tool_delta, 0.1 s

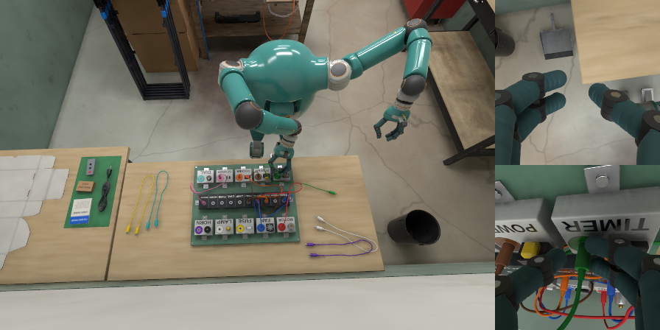R 139 1070 401, -24 78 -58, 97 17 -17, 18, tips 0 -19 145, 12 15 145, -12 19 147. L 582 888 496, -1 94 -33, -99 5 15, 20, tips 0 19 146, 12 -18 147, -12 -18 147. Base. Camera 1951, -1 93 38, 100 1 0

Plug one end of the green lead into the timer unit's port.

R499501497500500500505t500500500i500512504m500499499 L500500500500500500501t500500500i500500500m500500500
